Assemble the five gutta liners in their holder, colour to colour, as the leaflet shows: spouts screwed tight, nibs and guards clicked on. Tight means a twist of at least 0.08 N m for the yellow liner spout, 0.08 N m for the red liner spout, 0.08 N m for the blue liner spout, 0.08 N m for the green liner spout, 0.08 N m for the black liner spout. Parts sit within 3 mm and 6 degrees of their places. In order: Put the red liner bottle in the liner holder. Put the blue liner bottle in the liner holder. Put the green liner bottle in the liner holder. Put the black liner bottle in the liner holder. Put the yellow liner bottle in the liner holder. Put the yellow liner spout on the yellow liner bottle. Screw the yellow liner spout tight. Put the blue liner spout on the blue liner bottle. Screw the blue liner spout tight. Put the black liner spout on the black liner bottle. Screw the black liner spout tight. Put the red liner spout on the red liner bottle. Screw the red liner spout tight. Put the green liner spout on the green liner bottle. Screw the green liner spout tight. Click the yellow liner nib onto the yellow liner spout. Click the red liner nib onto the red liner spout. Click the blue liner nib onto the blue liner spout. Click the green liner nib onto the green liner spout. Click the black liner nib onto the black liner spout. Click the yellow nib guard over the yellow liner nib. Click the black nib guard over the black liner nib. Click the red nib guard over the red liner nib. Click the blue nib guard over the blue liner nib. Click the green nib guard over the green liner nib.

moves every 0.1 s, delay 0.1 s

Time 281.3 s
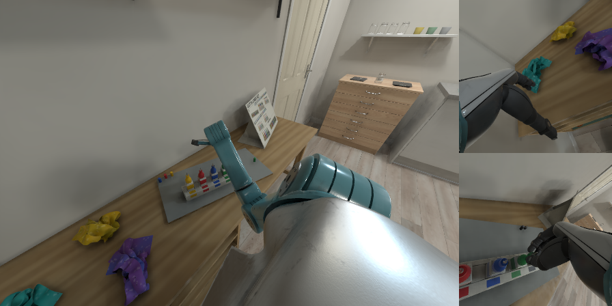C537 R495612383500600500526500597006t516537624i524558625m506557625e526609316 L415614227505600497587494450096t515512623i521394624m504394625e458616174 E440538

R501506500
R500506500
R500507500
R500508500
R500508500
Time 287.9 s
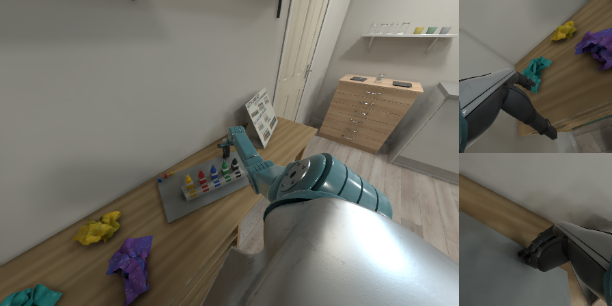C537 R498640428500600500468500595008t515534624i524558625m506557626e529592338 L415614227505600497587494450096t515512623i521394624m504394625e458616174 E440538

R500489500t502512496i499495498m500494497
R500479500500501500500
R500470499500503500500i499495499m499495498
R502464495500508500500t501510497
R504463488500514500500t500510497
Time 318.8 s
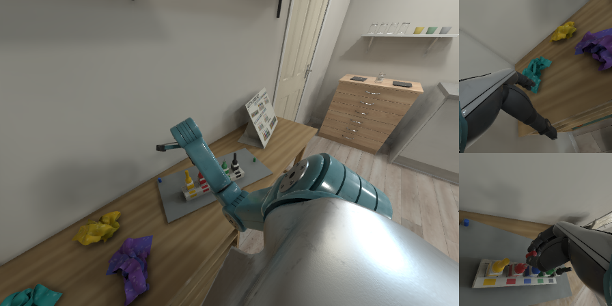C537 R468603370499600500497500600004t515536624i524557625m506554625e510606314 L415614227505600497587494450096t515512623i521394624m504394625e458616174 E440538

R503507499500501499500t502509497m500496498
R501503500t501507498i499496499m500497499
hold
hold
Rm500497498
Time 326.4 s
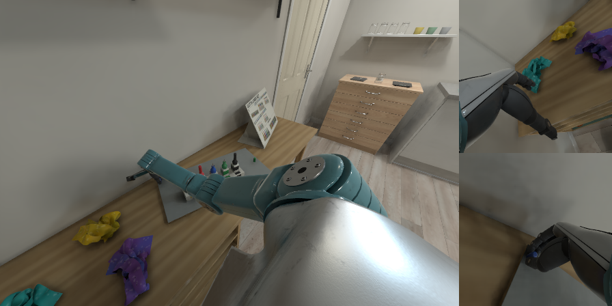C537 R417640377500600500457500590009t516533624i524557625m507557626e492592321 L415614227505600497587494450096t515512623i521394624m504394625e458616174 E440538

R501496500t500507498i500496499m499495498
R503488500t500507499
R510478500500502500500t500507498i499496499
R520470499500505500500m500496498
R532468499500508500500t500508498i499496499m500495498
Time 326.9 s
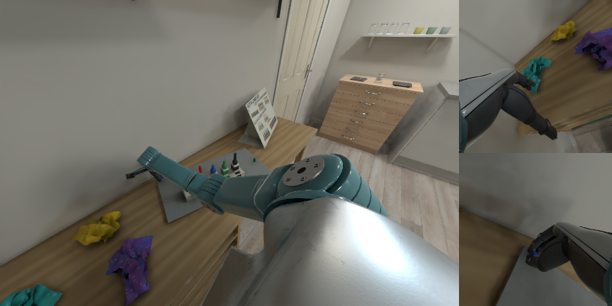C537 R419635377500600500458500591006t516535624i524556625m506556625e494593321 L415614227505600497587494450096t515512623i521394624m504394625e458616174 E440538

R541470500500511500500t500509497i499495498m500494498
R546473500500513499500t499510497
R548474499499513499500t499511496i499495498
R548474499499513499500m500494497
R549474499500513499500
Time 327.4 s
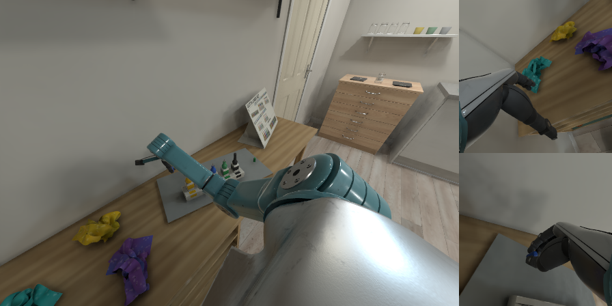C537 R439620377500600500476500597005t516536624i523556625m506555625e506599322 L415614227505600497587494450096t515512623i521394624m504394625e458616174 E440538

R549474499500513499500e521503507
R549474500499513499500
R547475500499513499500
R543476500500512500500e494507488
R542480500500511500500e474511470
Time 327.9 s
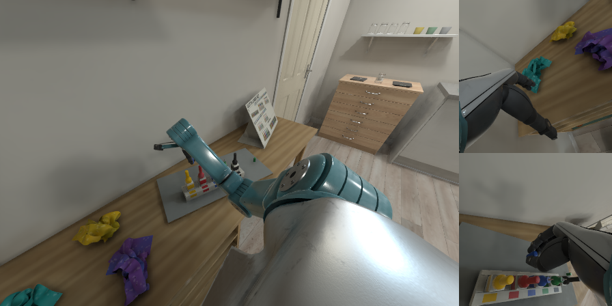C537 R464606376500600500498500600004t516536624i523556625m506555625e516601325 L415614227505600497587494450096t515512623i521394624m504394625e458616174 E440538

R541493498499510499500e481512471
R537504498499507498500e499510482
R524512500e508509488
R510514500
R502510500500501499500
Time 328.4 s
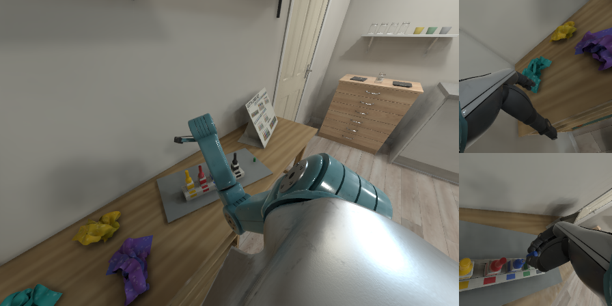C537 R482603376499600500512500599004t516536624i523556625m506555625e512607314 L415614227505600497587494450096t515512623i521394624m504394625e458616174 E440538

hold
hold
hold
hold
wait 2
R500503500
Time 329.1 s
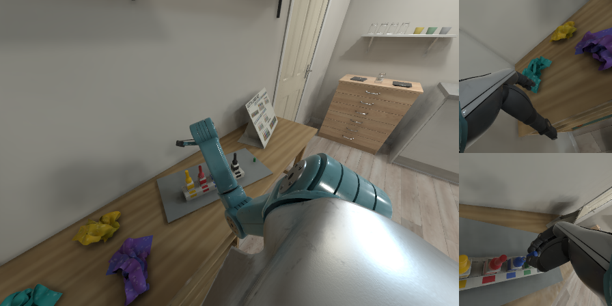C537 R483606376500600500513500599004t516536624i523556625m506555625e513608312 L415614227505600497587494450096t515512623i521394624m504394625e458616174 E440538

R501505501
R501507501
R500508500t498510497
R500510500
R500512500
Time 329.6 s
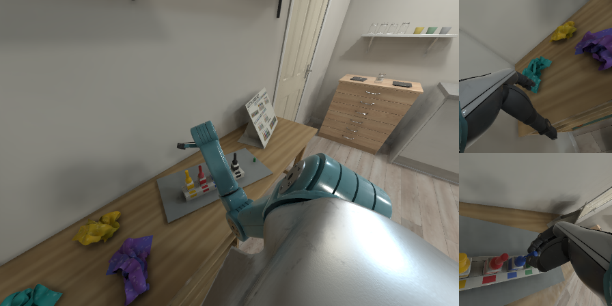C537 R483609376500600500513500599005t516536624i523556625m506555625e514609311 L415614227505600497587494450096t515512623i521394624m504394625e458616174 E440538

R500511500
R500509500
R500506500
hold
R500501500
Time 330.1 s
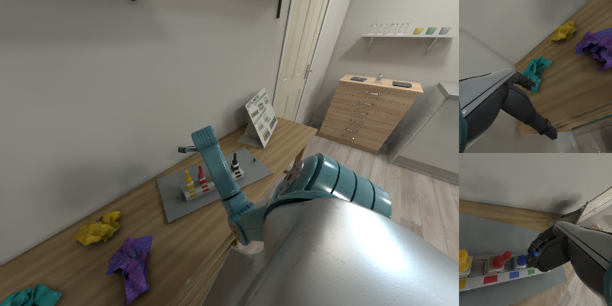C537 R483612377500600500513500599005t515535624i523555625m506555625e515610309 L415614228505600497587494450096t515512623i521394624m504394625e458616174 E440538

R500497499
R500496500
R500497500
hold
hold
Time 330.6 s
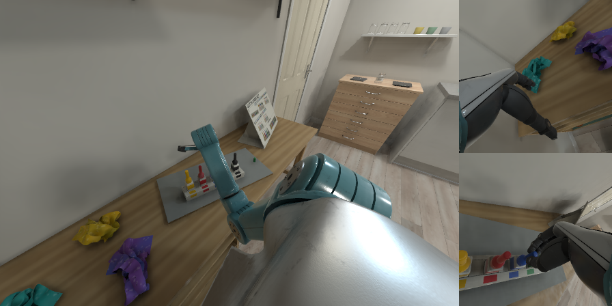C537 R483611376500600500513500599005t515535624i523556625m506555625e515610309 L415614227505600497587494450096t515512623i521394624m504394625e458616174 E440538

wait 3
R500501500
R500502500t499509497i499497499m500495498
R500502500t500503499i500499499m500498499
R500501500t500499500i500501500m500501500
Rt500499500i500501500m500501500
Rt500498500i500502500m500502500
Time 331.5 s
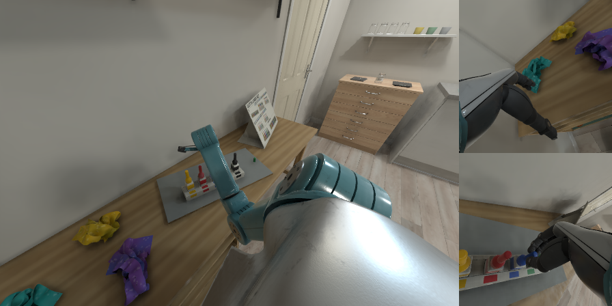C537 R483612376500600500513500599008t515534624i524557625m506556625e515610309 L415614227505600497587494450096t515512623i521394624m504394625e458616174 E440538

Rt500498500i500503500m500503500
Rt500495500i500506500m500507500
Rm500507500
Rt500498500i500504501
R500493500
R500484500
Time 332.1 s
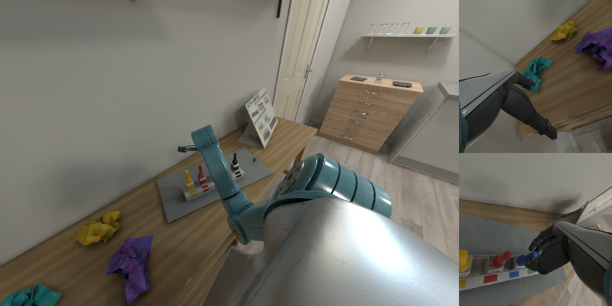C537 R483612376500600500513500599019t515529624i524563625m506564625e515610309 L415614227505600497587494450096t515512623i521394624m504394625e458616174 E440538

R504472503
R509463507t500498500i500502500m500501500e479485516
R520469515500501500500e481486515
R532485524m500501500e493491513
R541500530500502500500e504496510
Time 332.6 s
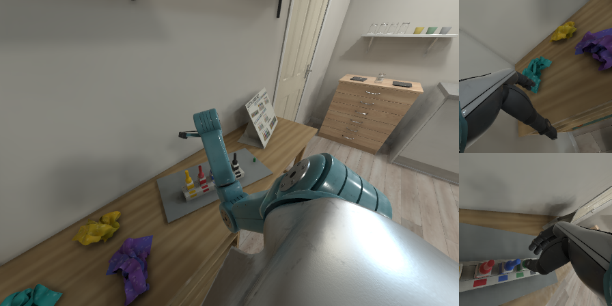C537 R487598380500600500513500599022t515528624i524565626m507565625e508605316 L415614227505600497587494450096t515512623i521394624m504394625e458616174 E440538

R544508532e511498509
R543513532
R543514532500501499500
R543514532500502499500
R543513531501502500500
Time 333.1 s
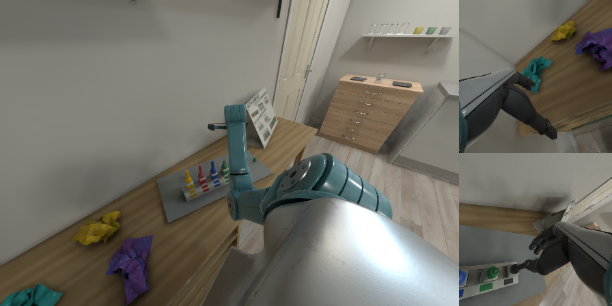C537 R509602396500600499515501599023t515528624i524566626m507566625e515603322 L415614227505600497587494450096t515512623i521394624m504394625e458616174 E440538

R543513531501502500500
R542515531
R538523528
R532532524501502500500
R521540516
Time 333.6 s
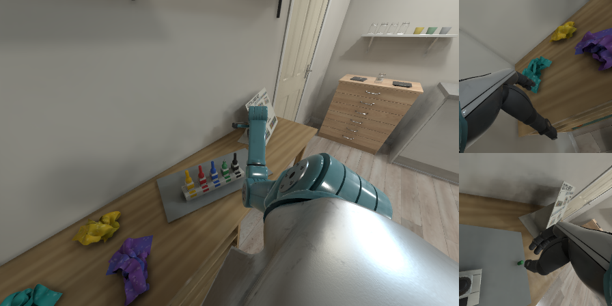C537 R531610412500600499518501598023t515528624i524566626m507566625e525601328 L415614227505600497587494450096t515512623i521394624m504394625e458616174 E440538

R511544508
R503538502
R500527500
R499514500
R499506500
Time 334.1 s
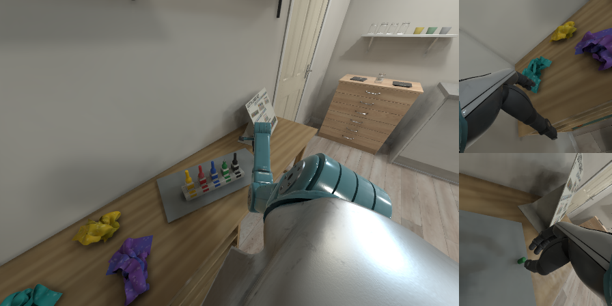C537 R537629416500600499519501598023t515528624i524566626m507566625e529604325 L415614227505600497587494450096t515512623i521394624m504394625e458616174 E440538

R500502499
hold
R500500500
hold
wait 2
R500506500
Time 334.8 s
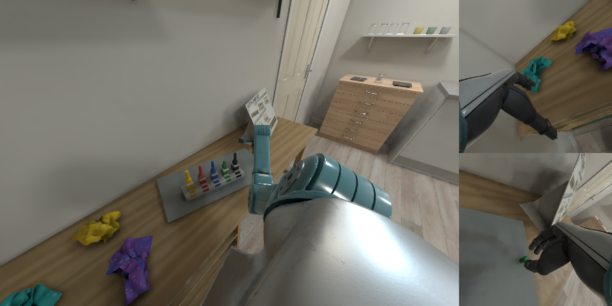C537 R537630416500600500519500598023t515528624i524566626m507566625e529604324 L415614227505600497587494450096t515512623i521394624m504394625e458616174 E440538

R500513499
R500519499
R500518500t500502500i500496500m500497500
R500515500t500504500i500494500m500495500
R500510500t500504500i500494500m500495500
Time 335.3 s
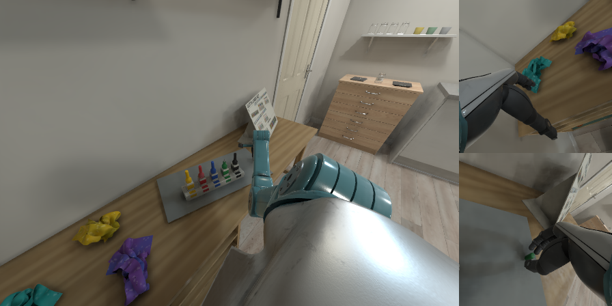C537 R536637416500600500519500598021t515528624i524564626m507564625e529605323 L415614227505600497587494450096t515512623i521394624m504394625e458616174 E440538

R500506500t500504501i500494500m500495500
R500503500t500503501m500495500
Rt500504500i500497500
Rt500502499i500498499m500499499
Rt500507498i499495499m500497499
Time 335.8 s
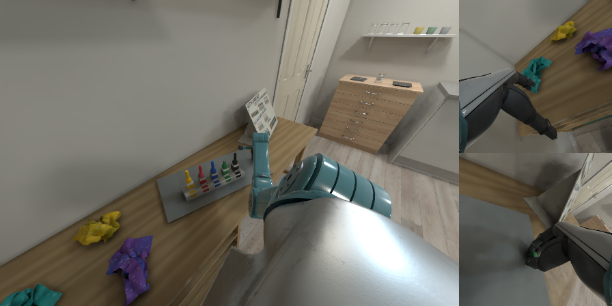C537 R537640416500600500519500598009t515533625i524557626m507558626e529606322 L415614227505600497587494450096t515512623i521394624m504394625e458616174 E440538

Rt500508497m500496498
Rt501509498i499495499
R500495500t501509497i499495498m499495498
R500488500
R500476500
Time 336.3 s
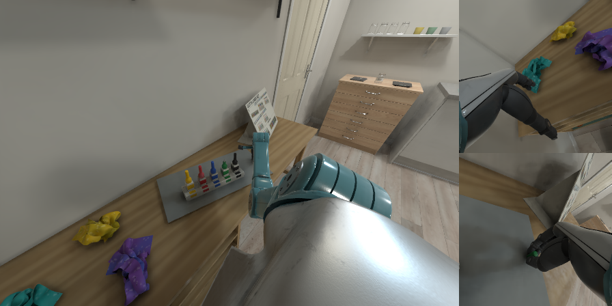C537 R537638416500600500519500598005t515535624i524555625m506557625e529606322 L415614227505600497587494450096t515512623i521394624m504394625e458616174 E440538

R500464500
R498455498500501500500t501509497i499495498
R492452494t501510497
R483456487499502500500t501511497i499494498m500495498
R473464479t501512497
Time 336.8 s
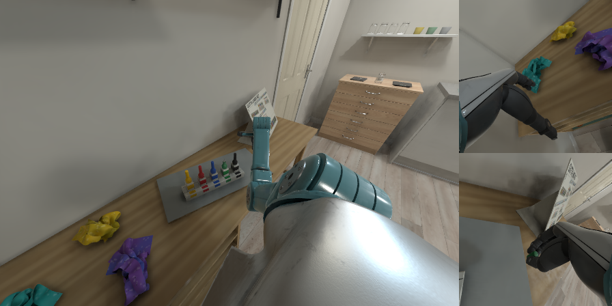C537 R534618414500600500520500598005t515536624i524555625m506556625e528603326 L415614227505600497587494450096t515512623i521394624m504394625e458616174 E440538

R466473473500501500500
R462479470500501500500
R460482469499502500500t501510497
R460483469t501508497i499495498m500496498
R460483469499501500500t501506498
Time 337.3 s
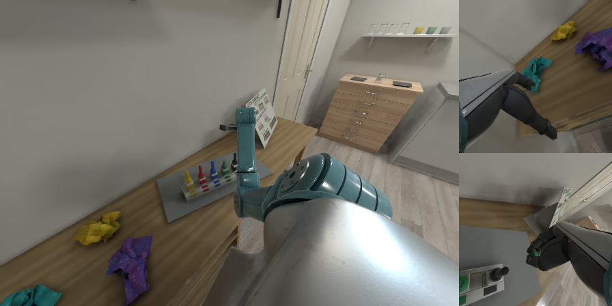C537 R516605400500600500523500597004t515536624i524555625m506557625e518604323 L415614227505600497587494450096t515512623i521394624m504394625e458616174 E440538

R460484469i499496498
R461491471499501500500m500497499
R465503474499502500500t501508498i499496499m500496499
R475512481t501510497m500496498
R487516490i499495499m500495498
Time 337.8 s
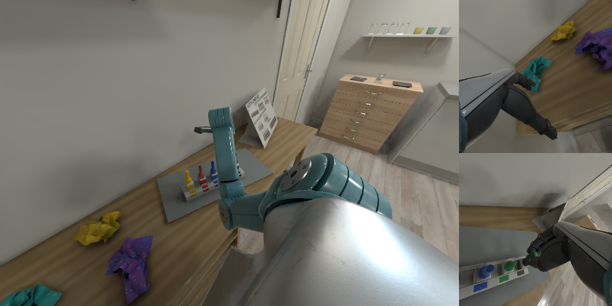C537 R498601385500600500526500597005t515535624i524555625m506556625e507604315 L415614227505600497587494450096t515512623i521394624m504394625e458616174 E440538

R496514497t501509497
R499508499t501508498m499496498
Rt501507498i499496498m499497498
Rt501506499
Rt501505499i499497499m500498499
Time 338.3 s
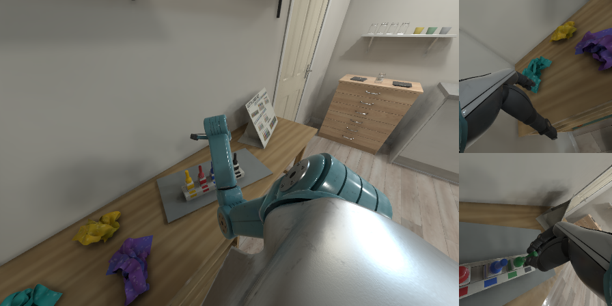C537 R495606383500600499526500597005t515535624i524554625m506556625e507607310 L415614227505600497587494450096t515512623i521394624m504394625e458616174 E440538

Rt501507498m500497499
Ri499496499
hold
Rt501505498i499496498m500497499
Rm500498499
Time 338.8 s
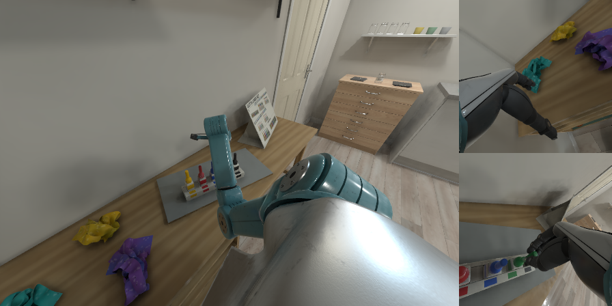C537 R495606383500600499526500597005t515535624i524555626m506556625e507607311 L415614227505600497587494450096t515512623i521394624m504394625e458616174 E440538

Ri499497499
R500501501t501508498i499496499m500497499
R500503501t502512497i498494498m500495498
R501505501t502512496
R501507501i498493497
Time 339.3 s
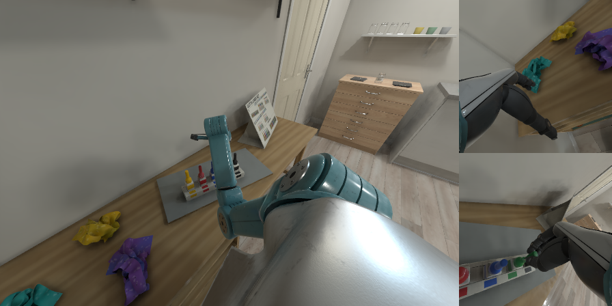C537 R495607384500600499526500597005t515536624i524555625m506556625e507607310 L415614227505600497587494450096t515512623i521394624m504394625e458616174 E440538

R500508501t501510497i499494498
R500510500t501509498
R500511500
R500511500m500496498
R500510500t501508498i499495498m500497499
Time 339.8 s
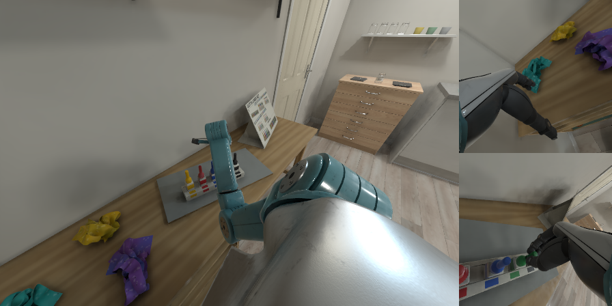C537 R496611384500600499526501597005t515535624i524554625m506556625e508608308 L415614227505600497587494450096t515512623i521394624m504394625e458616174 E440538

Rt501506498i499496498m500498499
Rt501505499i499497499m500499500
R499500500t501504499i499498499
R500496500t501506498
R500496500i499497499m500498499
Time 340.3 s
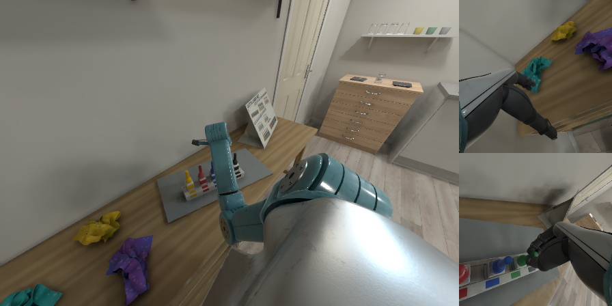C537 R496612384500600499526500597006t515534625i524554625m507556625e508609307 L415614227505600497587494450096t515512623i521394624m504394625e458616174 E440538

hold
Ri499496499
Rt501508498i499495499m500497499
Rt501509497i499495498m500496498
hold
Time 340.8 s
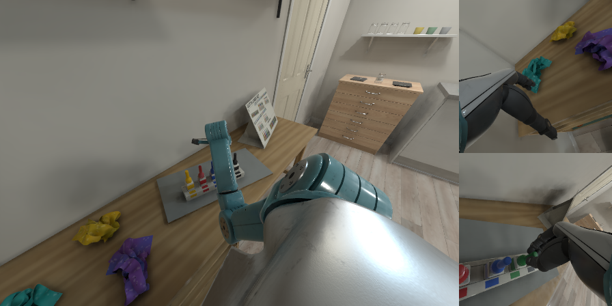C537 R496611384500600499526500597005t515535624i524555626m507556625e508608308 L415614227505600497587494450096t515512623i521394624m504394625e458616174 E440538

Rt501508498
Rm499497499
Rt501510497i499495498m499496498
hold
hold
R500501500m500496499
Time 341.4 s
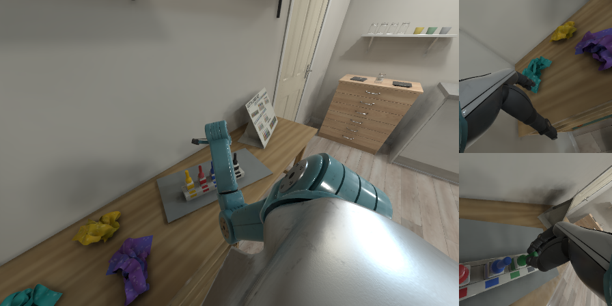C537 R496611384500600499526500597005t515535624i524554625m506556625e508608308 L415614227505600497587494450096t515512623i521394624m504394625e458616174 E440538

R500502500t501507498i499496499m500497499
R500503500t500502500i500499500m500499500
Rt500499500i500501500m500500499
R500501500t500499500m500501500
Rt500498500i500502500m500502500
Rt500498500i500503500m500503500
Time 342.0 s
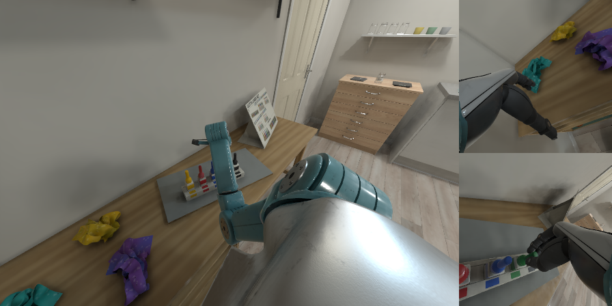C537 R496612384500600499526500597008t515533625i524556625m506557625e508609307 L415614227505600497587494450096t515512623i521394624m504394625e458616174 E440538

Rt500495500i500508500m500507500
hold
Rt500498500
R500494500
R501487500t500499500i500502500m500501500
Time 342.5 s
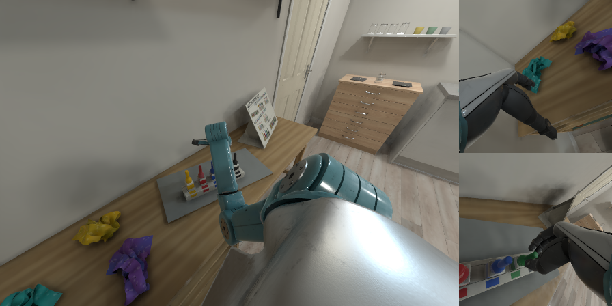C537 R496612384500600499526501597020t515529625i524563625m506564625e508609307 L415614227505600497587494450096t515512623i521394624m504394625e458616174 E440538

R507478499t500494500i500507500m500507500
R514471498t500488500i500512500m500512500
R526472497500499500500t500484500i500516500m500516500
R537478496t500482500i500518500m500518500
R544485495t500481500i500518500m500518500
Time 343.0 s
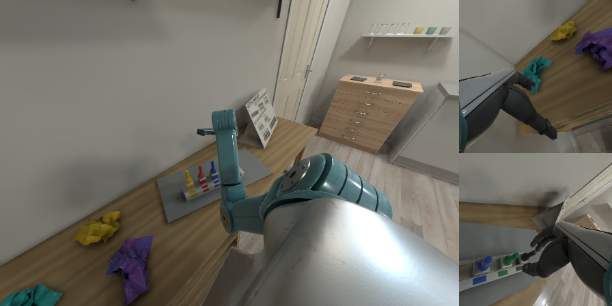C537 R504600383500600500525500597046t515517625i524577625m506578625e508606313 L415614227505600497587494450096t515512623i521394624m504394625e458616174 E440538

R547490495t500481500i500517500m500518500e512500508
R548493495500499500500t500482499i500517500m500518500e503498505
R547493495t500486498i500513499m500515500e496495506
R543494495i500508498m500509500e495493509
R539495495e495492511
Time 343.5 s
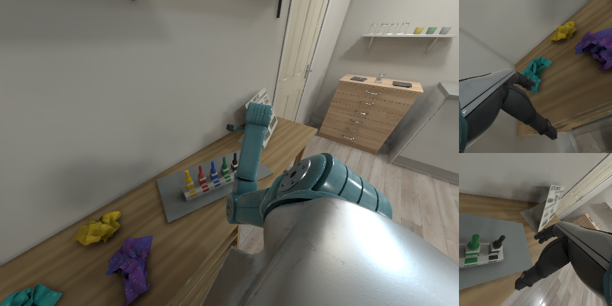C537 R528595381499600500524500597096t515490624i524604625m506604625e512605318 L415614227505600497587494450096t515512623i521394624m504394625e458616174 E440538

R530496497e496492510
R520497498e497493508
R511498499500500499500e496495505
Re494496503
R501500500e493496501
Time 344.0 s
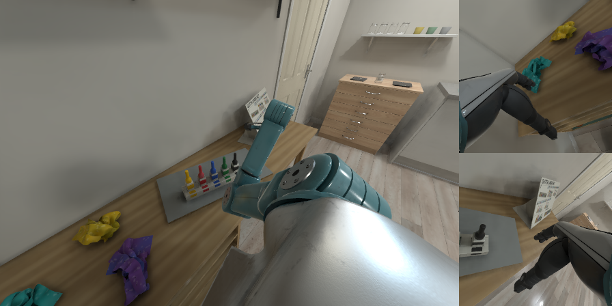C537 R539593379500600500524500597096t515488623i524602626m506606625e510601322 L415614227505600497587494450096t515512623i521394624m504394625e458616174 E440538

Re492496501
hold
hold
hold
hold
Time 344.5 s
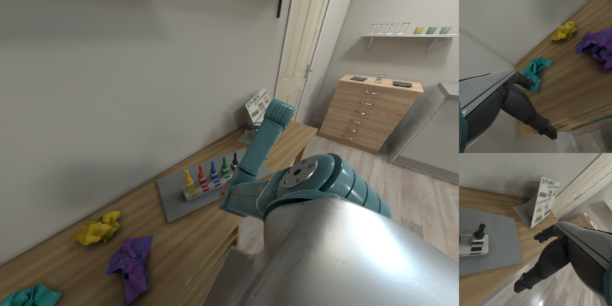C537 R540593379500600500524500597096t515488623i524602626m506606625e507600322 L415613227505600497587494450096t515512623i521394624m504394625e458616174 E440538

hold
hold
hold
hold
hold
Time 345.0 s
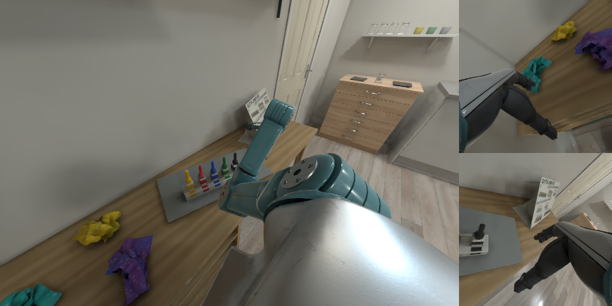C537 R540593379500600500524500597096t515488623i524602626m506606625e507600322 L415613227505600497587494450096t515512623i521394624m504394625e458616174 E440538

hold
hold
hold
hold
hold
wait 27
done
